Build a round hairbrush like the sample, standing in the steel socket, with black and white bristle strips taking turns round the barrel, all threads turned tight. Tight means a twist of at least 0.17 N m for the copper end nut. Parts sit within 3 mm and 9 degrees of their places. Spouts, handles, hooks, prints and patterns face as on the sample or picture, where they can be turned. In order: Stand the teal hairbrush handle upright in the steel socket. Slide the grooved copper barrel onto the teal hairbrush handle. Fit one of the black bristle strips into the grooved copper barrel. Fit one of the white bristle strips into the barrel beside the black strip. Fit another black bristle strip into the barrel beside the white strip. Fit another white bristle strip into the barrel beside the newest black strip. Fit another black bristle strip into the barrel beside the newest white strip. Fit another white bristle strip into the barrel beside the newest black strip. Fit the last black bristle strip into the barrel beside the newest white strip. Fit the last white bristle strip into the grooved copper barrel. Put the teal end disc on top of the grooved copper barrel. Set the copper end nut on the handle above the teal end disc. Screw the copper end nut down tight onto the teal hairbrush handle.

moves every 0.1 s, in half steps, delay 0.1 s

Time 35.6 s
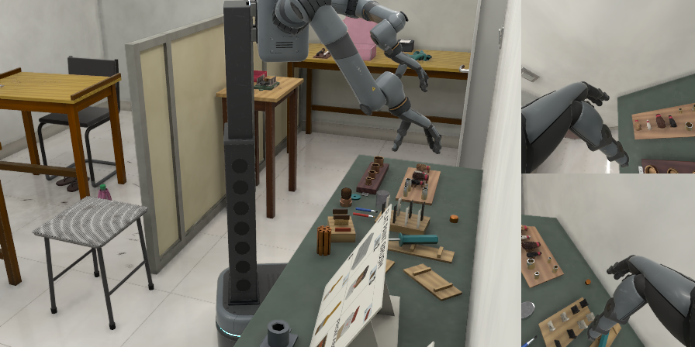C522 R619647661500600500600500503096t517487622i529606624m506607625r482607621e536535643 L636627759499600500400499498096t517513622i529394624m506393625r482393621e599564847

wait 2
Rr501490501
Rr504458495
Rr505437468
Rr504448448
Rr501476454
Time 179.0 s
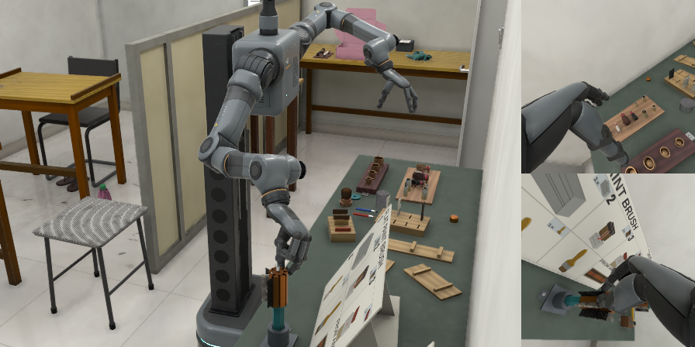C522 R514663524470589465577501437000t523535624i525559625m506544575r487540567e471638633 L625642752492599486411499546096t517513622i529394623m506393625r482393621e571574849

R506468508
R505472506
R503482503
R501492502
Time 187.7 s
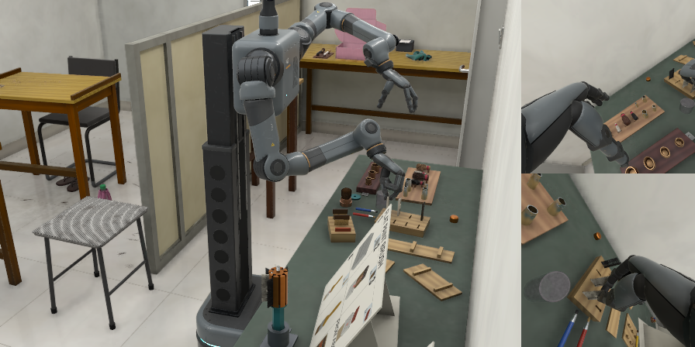C522 R605692671481591462589500454000t523539624i524554623m506544575r487540566e510663668 L625642752492599486411499546096t517513622i529394623m506393625r482393621e571574849

R500460500
R498448499
R500432500
R500424500
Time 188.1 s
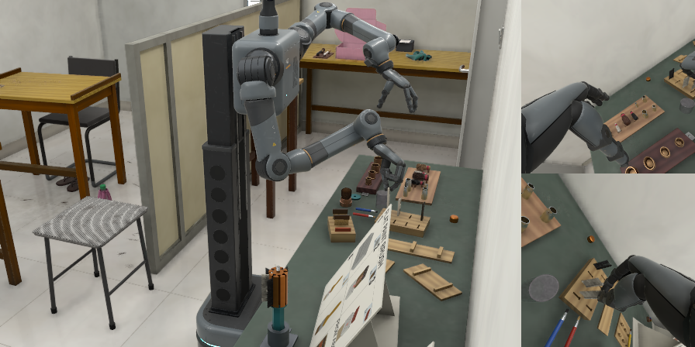C522 R605680671481591463589500454000t523539624i524554623m506544575r487540566e513663669 L625642752492599486411499546096t517513622i529394623m506393625r482393621e571574849

R500438500e526494497
R500462500e518494495
R500482500
hold
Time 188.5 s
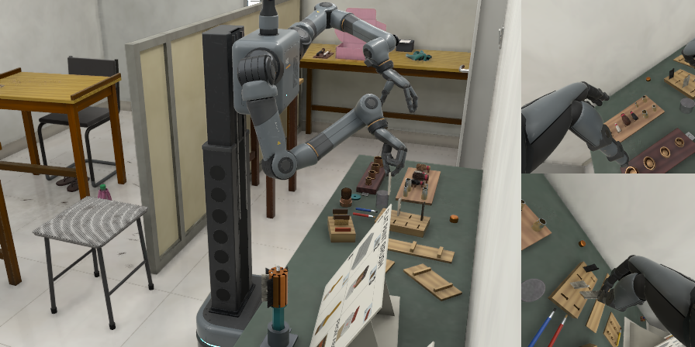C522 R605670671481591463589500454000t523539624i524554623m506544575r487540566e517661668 L625642752492599486411499546096t517513622i529394623m506393625r482393621e571574849

hold
hold
R493496488500502500500
R485492473500504500500
R473488450500508500500
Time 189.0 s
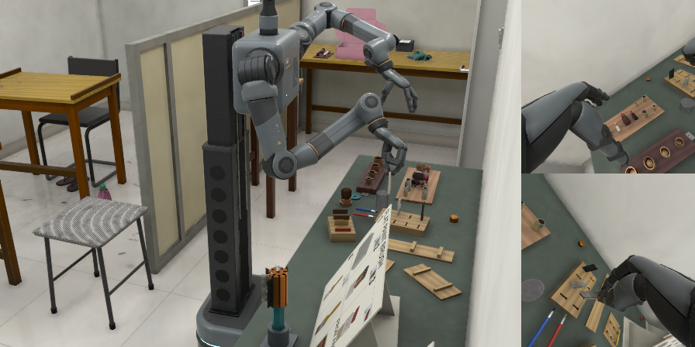C522 R604670669480591463588500453000t523539624i524554623m506544575r487540566e516662667 L625642752492599486411499546096t517513622i529394623m506393625r482393621e571574849

R461482430500512500500
R454478417500514500500
R450476410500516500500
R451476408500516500500e461496469
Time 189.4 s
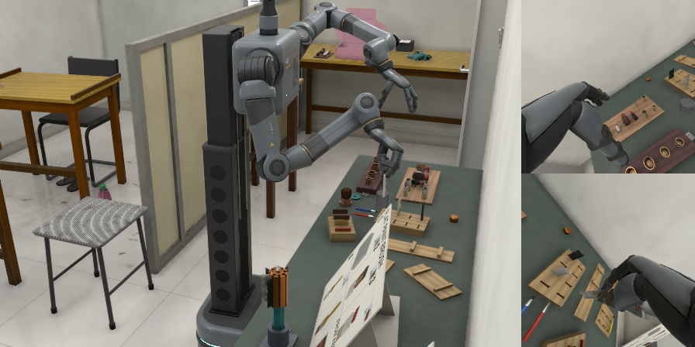C522 R595666653477591465584500445000t523539624i524554623m506544575r487540566e508662663 L625642752492599486411499546096t517513622i529394623m506393625r482393621e571574849

R451478408498516499500e462494467
R450480410498516499500
R449478407500514500500
R449478407500514500500
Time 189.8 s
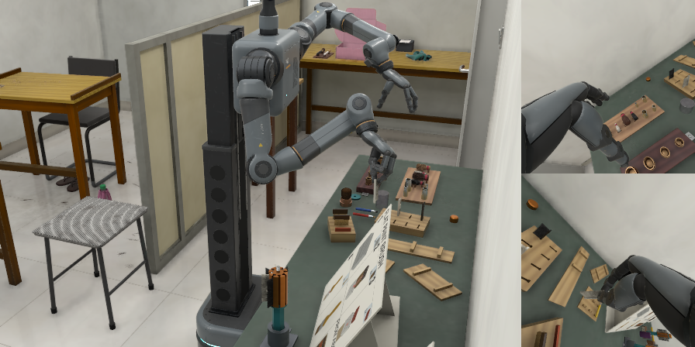C522 R584661633474591468576499435000t523539624i524554623m506544575r487540566e500660657 L625642752492599486411499546096t517513622i529394623m506393625r482393621e571574849

R450480410499516502500
R450478410499516502500
R450478410500514500500
R448478409498514499500e478486475
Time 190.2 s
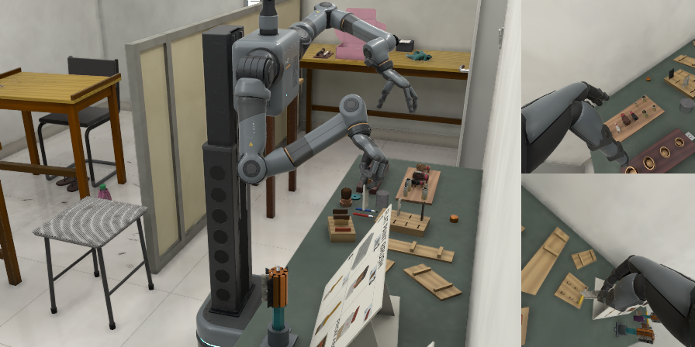C522 R572656613470591472569500427000t523539624i524554623m506544575r487540566e495659653 L625642752492599486411499546096t517513622i529394623m506393625r482393621e571574849

R449476407498516501500e483484472
R450476410499516502500e492484472
R448474409500516500500
R448474409499516502500
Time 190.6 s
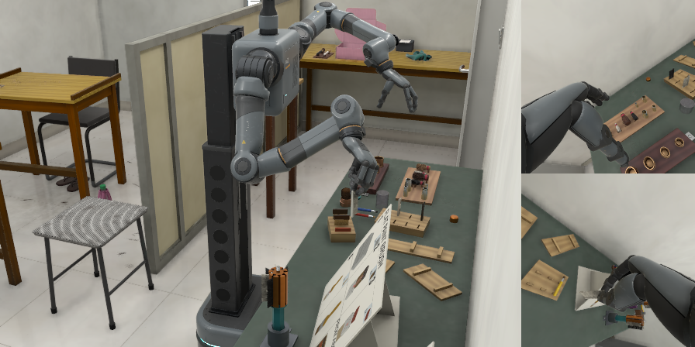C522 R561651592466591476559501420000t523539624i524554623m506544575r487540566e492655647 L625642752492599486411499546096t517513622i529394623m506393625r482393621e571573849

R450474411499516502500
R448472411498518501500
R448470411498518501500
R448468411499518502500
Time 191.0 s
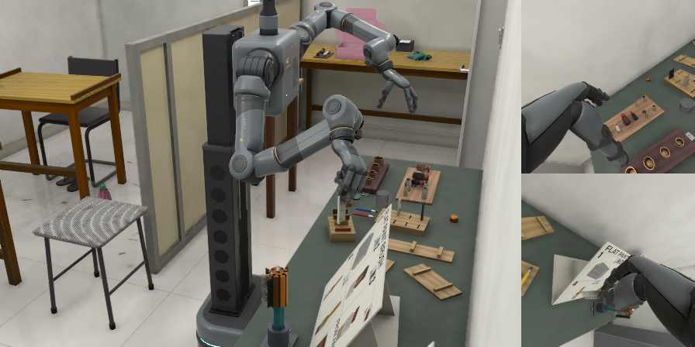C522 R549645573463591480548501412000t523539624i524554623m506544575r487540566e493650640 L625642752492599486411499546096t517513622i529394623m506393625r482393621e571573849

R447470413499518502500
R447470413499520502500
R447470413499520502500e502460459
R445472412498522501500e500458458
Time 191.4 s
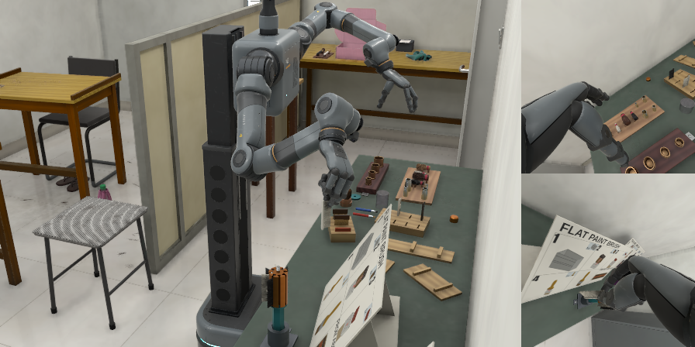C522 R537638553459590487535502406000t523539624i524554623m506544575r487540566e495643631 L625642752492599486411499546096t517513622i529394623m506393625r482393621e571573849

R447476415498522499500e505458462
R455484428500518500500
R460490438500516500500
R460498438498516499500
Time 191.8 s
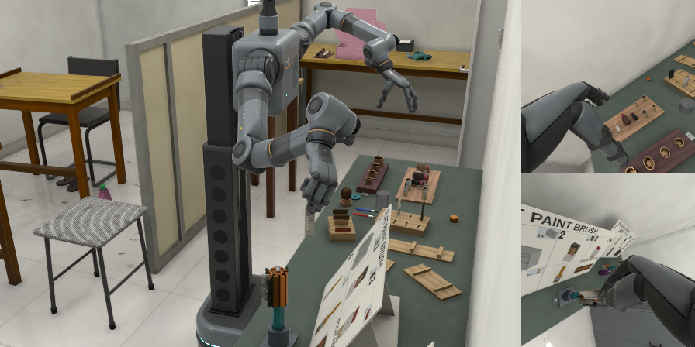C522 R527634538458590493521503402000t523539624i524554623m506544575r487540566e496636624 L625642752492599486411499546096t517513622i529394623m506393625r482393621e571574849

R458504431498518499500
R461518436500516500500
R468532448500512500500
R482536469498508499500
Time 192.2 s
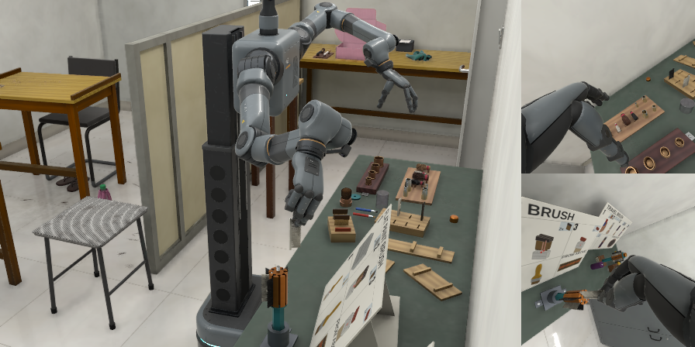C522 R517636522458591500507504400000t523539624i524554623m506544575r487540566e499627619 L625642752492599486411499546096t517513622i529394623m506393625r482393621e571574849

R496532493
R501518502
hold
R500500500
